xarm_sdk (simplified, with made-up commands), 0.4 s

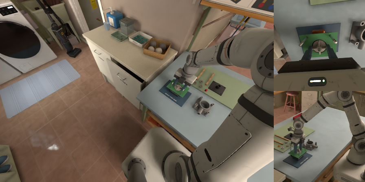R 442 253 83, 0 0 -100, 0 -100 0, 49. Base. Camera -29 196 626, 39 37 -85, 69 -72 0
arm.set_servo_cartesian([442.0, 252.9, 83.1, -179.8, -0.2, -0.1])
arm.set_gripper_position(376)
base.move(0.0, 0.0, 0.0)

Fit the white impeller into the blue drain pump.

arm.set_servo_cartesian([441.5, 252.3, 82.9, -180.1, 0.1, -0.1])
arm.set_gripper_position(453)
base.move(0.1, 0.0, 0.0)
